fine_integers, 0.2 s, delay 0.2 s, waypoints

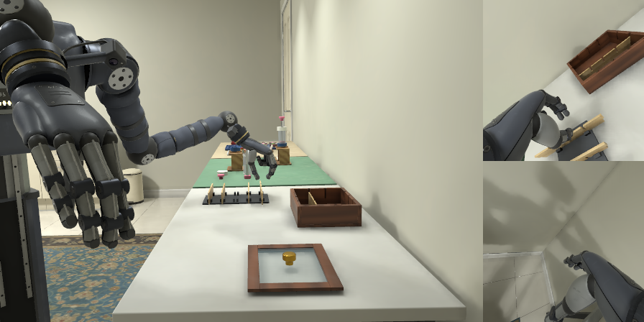R 602 -97 243, 0 0 -100, 100 0 0, 96, tips 15 -12 123, 21 106 124, 4 106 125, -13 107 122, -28 104 102. L 72 760 94, 5 5 -100, -73 -68 -7, 22, tips 15 -28 125, 24 -65 125, 7 -65 125, -10 -40 66, -22 -39 60. Base. Camera 983 -268 354, -69 70 -15, 72 70 -3
60228,-9654,24335,-22225,-22200,-44,9600,1495,-1202,12307,2112,10564,12424,395,10632,12533,-1254,10667,12163,-2815,10435,10223,7191,75986,9353,-28236,12171,-336,2176,1454,-2825,12470,2370,-6494,12523,684,-6508,12514,-992,-3981,6602,-2156,-3869,5972,0,0,0

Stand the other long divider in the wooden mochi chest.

60261,-9645,24322,-22231,-22200,-41,9600,1492,-1200,12307,2113,10562,12425,393,10631,12533,-1256,10666,12164,-2816,10434,10224,5977,76272,6521,-28251,12162,-292,2173,1481,-2894,12377,2369,-6500,12522,682,-6514,12511,-1001,-4059,6530,-2132,-3865,5976,-1,0,-7
